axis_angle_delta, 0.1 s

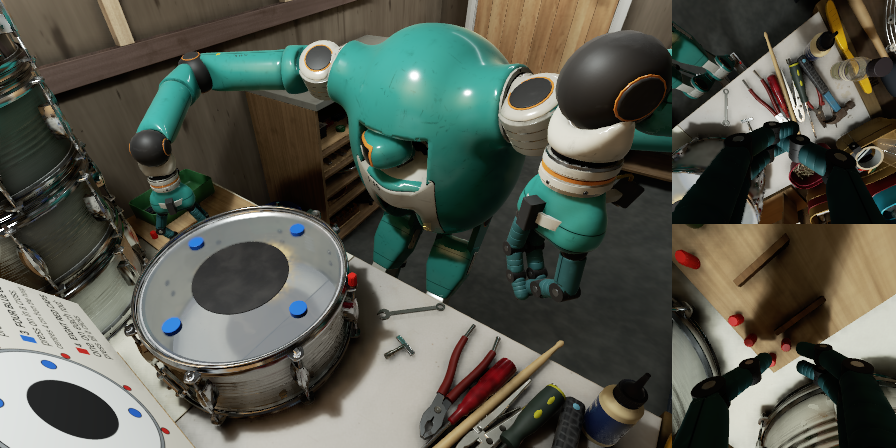R 478 -341 818, 0 0 -100, -85 53 0, 26, tips 0 -22 145, 12 21 146, -12 21 147. L 370 349 1029, 1 1 -100, 61 80 1, 0, tips 0 -1 139, 12 7 141, -12 0 145. Base. Camera 718 385 1378, -55 -54 -64, -65 75 -7

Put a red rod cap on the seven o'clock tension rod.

right position: 0.0 0.0 -1.4; rotation: 0.00 0.00 1.00 2.5; thumb: 0.0 0.0 0.0; index: 0.0 0.0 0.0; middle: 0.0 0.0 0.0
left position: 0.0 0.0 0.0; thumb: 0.0 0.8 0.3; index: 0.0 -1.3 0.7; middle: 0.0 -0.7 0.3
base: 0.0 0.0 0.0
